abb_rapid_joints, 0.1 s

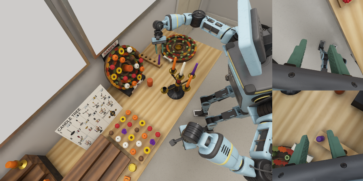R joints 119 56 -92 68 -58 88 -82, 571 -367 192, -4 51 -86, 100 8 0, 38. L joints 127 57 -84 92 -83 105 -137, 519 361 270, 0 0 -100, 10 -99 0, 44. Torso joints 416. Base. Camera 698 472 1113, 8 -46 -88, -99 3 -11
T_ROB_R: MoveAbsJ [119.3,55.5,-92.1,67.9,-58.0,87.6,-82.3], vmax, fine, tool0;
T_ROB_R: g_MoveTo 38.2;
T_ROB_L: MoveAbsJ [127.5,56.6,-84.4,91.9,-82.8,105.2,-137.4], vmax, fine, tool0;
T_ROB_L: g_MoveTo 44.5;
Set_torso [416.4];
Set_base [0.0,0.0,0.0];

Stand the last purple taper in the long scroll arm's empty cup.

T_ROB_R: MoveAbsJ [119.1,55.6,-92.1,68.2,-58.1,87.2,-82.3], vmax, fine, tool0;
Set_base [-0.1,-0.1,0.0];
